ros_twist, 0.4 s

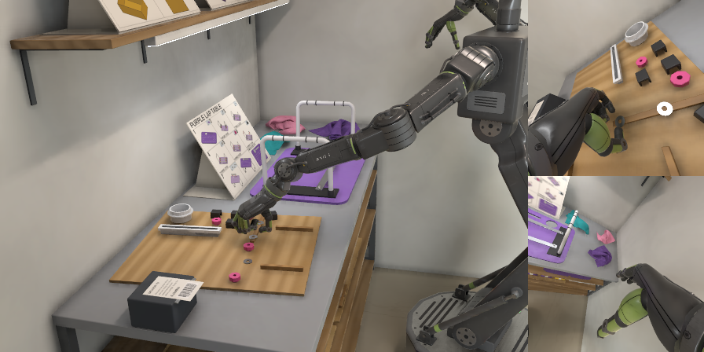R 352 -343 411, -1 0 -100, 100 -1 -1, 96, tips 15 -12 123, 21 106 124, 4 106 125, -13 107 122, -28 104 102. L 440 699 27, 1 0 -100, -73 -68 -1, 18, tips 17 -24 106, 17 -70 108, 6 -44 74, -10 -40 66, -21 -39 59. Base. Camera -486 1720 742, 61 -71 -36, -77 -64 -5

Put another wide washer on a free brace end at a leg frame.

right_twist: {linear: {x: 0.000, y: 0.000, z: 0.000}, angular: {x: 0.00, y: 0.00, z: 0.00}}
right_gripper: {position: 0.096}
right_thumb: {thumb_x: 0.000, thumb_y: 0.000, thumb_z: 0.000}
right_index: {index_x: 0.000, index_y: 0.000, index_z: 0.000}
right_middle: {middle_x: 0.000, middle_y: 0.000, middle_z: 0.000}
right_ring: {ring_x: 0.000, ring_y: 0.000, ring_z: 0.000}
right_little: {little_x: 0.000, little_y: 0.000, little_z: 0.000}
left_twist: {linear: {x: 0.000, y: 0.000, z: -0.030}, angular: {x: 0.00, y: 0.00, z: 0.00}}
left_gripper: {position: 0.019}
left_thumb: {thumb_x: 0.000, thumb_y: 0.000, thumb_z: 0.000}
left_index: {index_x: 0.000, index_y: 0.000, index_z: 0.000}
left_middle: {middle_x: 0.000, middle_y: 0.000, middle_z: 0.000}
left_ring: {ring_x: 0.000, ring_y: 0.000, ring_z: 0.000}
left_little: {little_x: 0.000, little_y: 0.000, little_z: 0.000}
cmd_vel: {linear: {x: 0.000, y: 0.000}, angular: {z: 0.000}}
